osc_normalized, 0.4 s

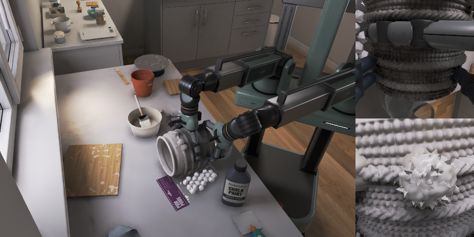R 564 -364 108, 6 4 -100, -64 -76 -7, 126, tips 0 -79 143, 12 83 141, -12 84 140. L 556 -300 137, -28 -56 -78, -52 -59 61, 97, tips 0 58 146, 12 -55 147, -12 -57 147. Camera 1303 -96 853, -72 -30 -62, -41 91 3

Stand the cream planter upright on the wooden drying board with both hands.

[0.111, -0.194, 0.242, -0.101, -0.272, 0.060, -1.00, 0.000, 0.000, 0.000, 0.000, 0.000, 0.000, 0.000, 0.000, 0.000, 0.073, -0.188, 0.202, -0.099, -0.262, 0.066, -0.27, 0.000, -0.011, 0.004, 0.000, 0.014, 0.005, 0.000, 0.017, 0.005]
